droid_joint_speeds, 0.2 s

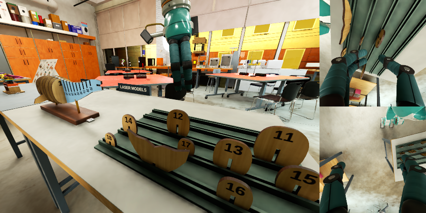R joints 20 147 19 88 -30 109 111, 292 -329 1333, 0 0 -100, 0 100 0, 126, tips 0 -75 146, 12 74 147, -12 74 147. L joints 128 76 -115 113 -64 61 81, 436 212 1017, 5 -15 -99, 85 52 -4, 25, tips 0 22 145, 12 -21 146, -12 -21 147. Torso joints 472. Base. Head 41 20. Camera 178 61 1063, 71 62 -34, 66 -75 0

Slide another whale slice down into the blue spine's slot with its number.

[-0.03, 0.00, 0.00, 0.01, 0.00, -0.02, 0.00, 0.00, 0.000, 0.000, 0.000, 0.000, 0.000, 0.000, 0.000, 0.000, 0.000, -0.15, -0.87, 0.18, -0.48, 0.22, -0.11, -0.29, 0.80, 0.000, 0.000, 0.000, 0.000, 0.000, 0.000, 0.000, 0.000, 0.000, 0.004, 0.000, 0.000, 0.00, 0.00, 0.00]
